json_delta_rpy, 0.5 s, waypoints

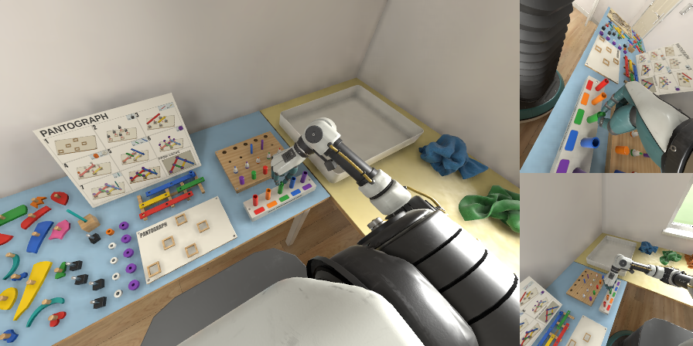R 362 -294 107, 0 3 -100, 19 98 3, 3, tips 16 33 124, 16 58 126, 7 44 66, -10 42 59, -22 40 53. Base. Head -29 54. Camera 68 -40 702, 50 -28 -82, -48 -88 1

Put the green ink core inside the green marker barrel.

{"arm": {"position": {"x": 38.7, "y": -0.6, "z": 18.6}, "rotation": {"roll": -0.5, "pitch": 0.3, "yaw": -10.4}, "grip": 0.09, "thumb": {"thumb_x": -1.0, "thumb_y": -3.9, "thumb_z": -0.1}, "index": {"index_x": -1.0, "index_y": 6.1, "index_z": -1.2}, "middle": {"middle_x": 0.0, "middle_y": -1.8, "middle_z": 5.3}, "ring": {"ring_x": 0.6, "ring_y": -2.4, "ring_z": 4.7}, "little": {"little_x": 0.0, "little_y": -1.0, "little_z": 4.0}}, "head": {"pan": 0.0, "tilt": -0.1}}
